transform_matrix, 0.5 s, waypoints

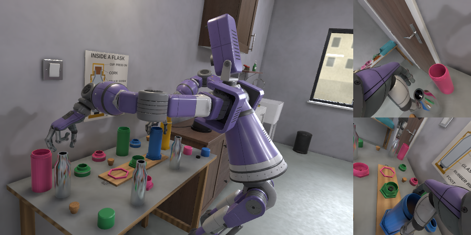R 434 40 165, 1 -1 -100, 65 76 0, 79, tips 15 0 124, 23 94 125, 6 94 125, -10 40 66. L 486 572 211, 0 0 -100, -25 -97 0, 48, tips 15 -15 125, 24 -78 126, 7 -78 125, -10 -41 66. Base. Camera -246 1052 571, 47 -85 -24, -85 -51 13
right matrix: -0.758 0.652 0.010 0.434 0.652 0.758 -0.012 0.040 -0.016 -0.003 -1.000 0.165; gripper: 0.079; thumb: 0.015 0.000 0.124; index: 0.023 0.094 0.125; middle: 0.006 0.094 0.125; ring: -0.010 0.040 0.066
left matrix: 0.967 -0.254 -0.003 0.486 -0.254 -0.967 0.004 0.572 -0.004 -0.004 -1.000 0.211; gripper: 0.048; thumb: 0.015 -0.015 0.125; index: 0.024 -0.078 0.126; middle: 0.007 -0.078 0.125; ring: -0.010 -0.041 0.066
base: 0.000 0.000 0.000

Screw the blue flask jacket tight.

right matrix: -0.862 0.507 0.004 0.436 0.507 0.862 -0.003 0.041 -0.005 0.000 -1.000 0.166; gripper: 0.052; thumb: 0.015 0.024 0.123; index: 0.023 0.079 0.125; middle: 0.006 0.079 0.124; ring: -0.010 0.040 0.063
left matrix: 0.967 -0.254 -0.002 0.486 -0.254 -0.967 0.004 0.572 -0.004 -0.004 -1.000 0.211; index: 0.023 -0.078 0.126
